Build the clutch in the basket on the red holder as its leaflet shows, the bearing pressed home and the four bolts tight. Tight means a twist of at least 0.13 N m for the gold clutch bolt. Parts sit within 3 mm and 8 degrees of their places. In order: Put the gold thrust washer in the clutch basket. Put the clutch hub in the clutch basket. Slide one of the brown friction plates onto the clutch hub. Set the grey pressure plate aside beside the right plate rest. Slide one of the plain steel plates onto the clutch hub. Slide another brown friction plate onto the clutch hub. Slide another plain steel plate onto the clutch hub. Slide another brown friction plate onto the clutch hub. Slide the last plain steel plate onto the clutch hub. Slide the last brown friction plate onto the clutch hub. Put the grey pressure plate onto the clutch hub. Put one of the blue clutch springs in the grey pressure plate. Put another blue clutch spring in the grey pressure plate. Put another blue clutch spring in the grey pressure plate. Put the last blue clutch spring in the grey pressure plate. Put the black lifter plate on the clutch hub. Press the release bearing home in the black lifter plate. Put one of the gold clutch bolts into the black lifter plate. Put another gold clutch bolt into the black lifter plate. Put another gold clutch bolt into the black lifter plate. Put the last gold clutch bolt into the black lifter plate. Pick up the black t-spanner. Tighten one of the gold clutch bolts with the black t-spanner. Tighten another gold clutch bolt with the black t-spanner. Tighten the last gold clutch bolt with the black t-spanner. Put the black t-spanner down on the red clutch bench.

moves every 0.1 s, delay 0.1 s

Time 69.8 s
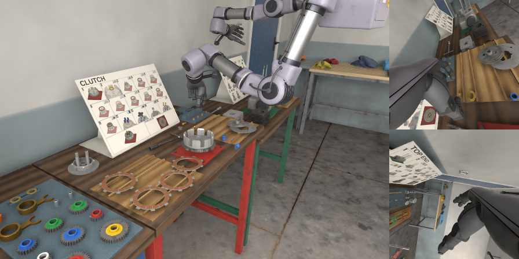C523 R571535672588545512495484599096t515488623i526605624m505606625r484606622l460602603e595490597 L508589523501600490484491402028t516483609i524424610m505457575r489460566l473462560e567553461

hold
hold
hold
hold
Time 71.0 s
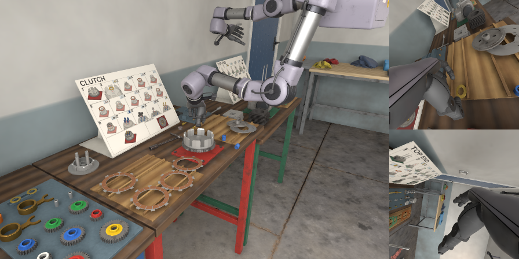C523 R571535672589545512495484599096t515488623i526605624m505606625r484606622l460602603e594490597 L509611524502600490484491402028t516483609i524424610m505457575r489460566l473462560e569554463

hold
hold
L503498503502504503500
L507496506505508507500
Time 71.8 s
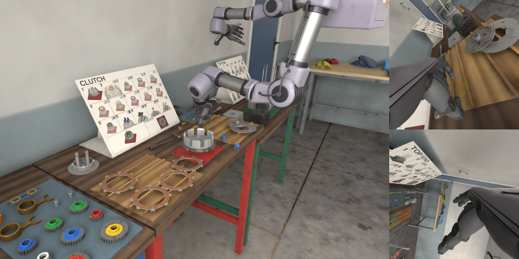C523 R571535672589545512495484599096t515488623i526605624m505606625r484606622l460602603e594490597 L513611529485599504466499406028t516483609i524424610m505457575r489460566l473462560e575555462

L503505503
L501502501501501500500
L500500500501500500500
hold
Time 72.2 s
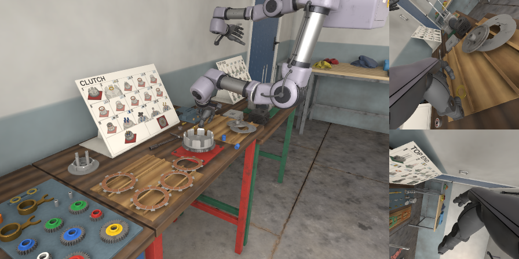C523 R571535672589545512495484599096t515488623i526605624m505606625r484606622l460602603e594489597 L514613530482598509460501408028t516483609i524424610m505457575r489460566l473462560e577555462

L500501500
L499507501
L497513501
L497513501500501499500
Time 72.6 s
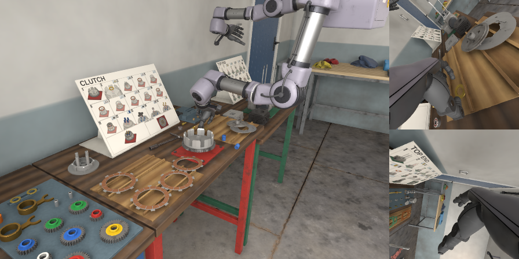C523 R571535672589545512495484599096t515488623i526605624m505606625r484606622l460602603e594489597 L514614530482598510460502408028t516483609i524424610m505457575r489460566l473462560e577555462

L497511501
L498507501
L500505500
hold
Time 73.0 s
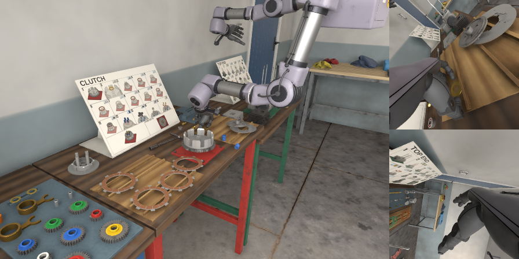C523 R571535672589545512495484599096t515488623i526605624m505606625r484606622l460602603e594489597 L513619531483598510460502409028t516483609i524425610m505457575r489460566l473462560e574555463

Li500499500
Lt500496500i500501500
Lt500493500i500505500
hold
hold
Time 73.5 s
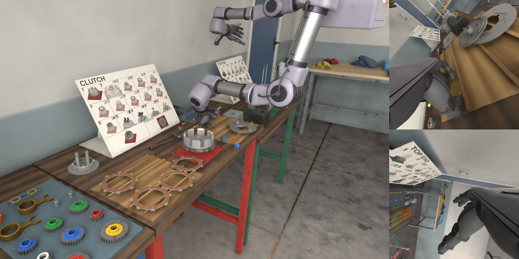C523 R571535672589545512495484599096t515488623i526605624m505606625r484606622l460602603e594490597 L513619531483598510460502409024t516480609i523426609m505457575r489460566l473462560e574555463

Li500504501
Li500504501
Lt500499500i500504501
Lt500498500i500505500
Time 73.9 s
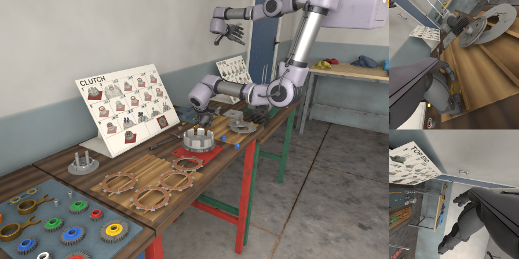C523 R571535672589545512495484599096t515488623i526605624m505606625r484606622l460602603e594489597 L513619531483598510460502409018t516476609i523432609m505457575r489460566l473462560e575555463

Lt500500499i500502499m500500499l500500499
Lt500496498i500504498m500500497r500500498l500500498
Lt500493497i499507497r500500497l500500497
Lt501492497m500500497r500500497
Lt501491498i499509497m500500497r500500497l500500498
Lm500500497r500500497l500500498
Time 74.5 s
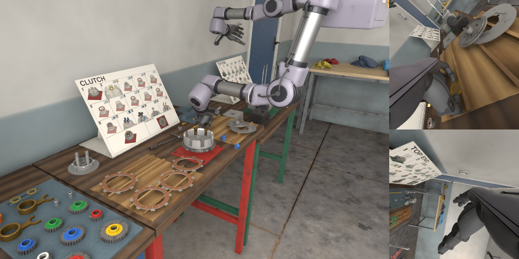C523 R571535672589545512495484599096t515488623i526605624m505606625r484606622l460602603e594489597 L513619531483598510460502409018t515477608i523432609m505456572r489460564l473462557e575555463

Lm500500497r500500497l500500498
Lm500500497r500500497l500500498
hold
Lt501491497m500500497r500499497l500499498
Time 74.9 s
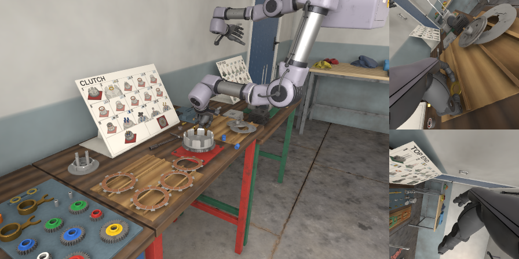C523 R571535672589545512495484599096t515488623i526605624m505606625r484606622l460602603e594489597 L513619531483598510460502409017t515477609i523432609m505456568r489460560l473462555e575555463

L500496500
L500490500m500500497l500499498
L500480500t501493498i499507497m500499498r500499499l500499498
L500471500t501495498i500505498
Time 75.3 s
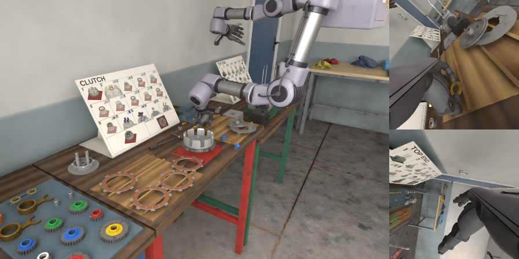C523 R571535672589545512495484599096t515488623i526605624m505606625r484606622l460602603e594490597 L513617531483598510460502409017t515477609i523433610m505456564r488459557l473461553e575555463

L499465496500498500500t501496499i500504499r500499500
L498465489500495500500t501495498i500505498
L495475470500489500500i500506497r500499500l500499500
L493485453500484500500t500493498i499507497
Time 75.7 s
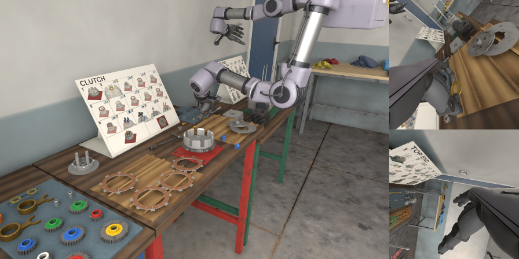C523 R571535672589545512495484599096t515488623i526605624m505606625r484606622l460602603e594489597 L512603529482598509463502407018t516477609i523432610m505455563r488458557l472461551e576555458

L493490445500481500500
L492491444500480500500t501492497i500508496r500500499
L492491446501480501500t501491497i499509496
L492491446501480501500
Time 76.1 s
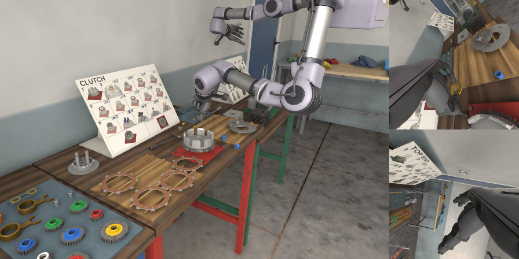C523 R571535672589545512495484599096t515488623i526605624m505606625r484606622l460602603e594489597 L509597507480598504489501401018t515476609i523433610m505455563r488457556l472460551e576549431

L493494448500481501500
L493498454500483501500
L496507470501489500500
L498515486500495500500
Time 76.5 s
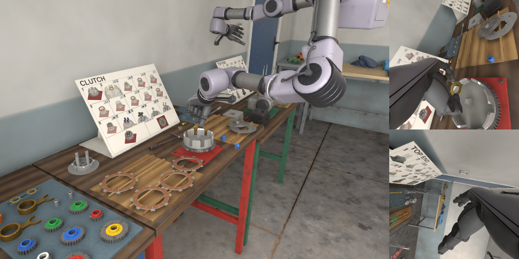C523 R571535672589545512495484599096t515488623i526605624m505606625r484606622l460602603e594489597 L506595485479598498517502401018t515477609i523433610m505455563r488457556l472460551e573531404

L500513497t501493498i499507497
L500505499500499501500t501495499i500505498
Lt501496499i500504498r500500501
L500500499m500500501l500501501
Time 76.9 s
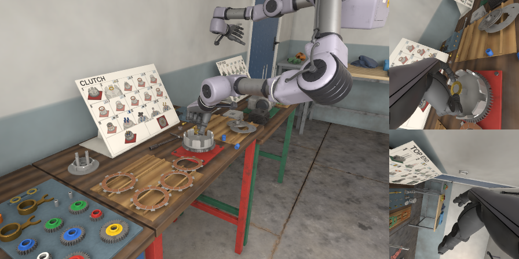C523 R571535672589545512495484599096t515488623i526605624m505606625r484606622l460602603e594489597 L506599481479598498522503402018t516477609i523433610m505455563r488457556l472460551e575531403

Lr500501502
L500501500m500500502
L499502500501501499500
L500504500
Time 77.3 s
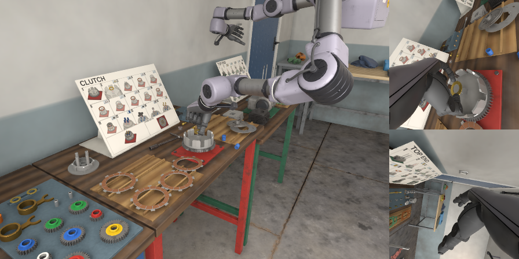C523 R571535672589545512495484599096t515488623i526605624m505606625r484606622l460602603e594489597 L505599481478598498522503402018t516477609i523433609m505455564r488458557l472461552e575531403

L500505500500500500500
L500506501
L500506501
L500505500
